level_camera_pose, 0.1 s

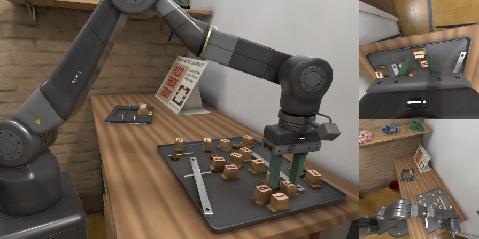R 241 280 479, 0 100 0, -96 0 -28, 43. Base. Camera 365, 1 31 95, 100 -5 0
R560570370500600500404500472043 B500500500

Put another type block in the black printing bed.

R560572370
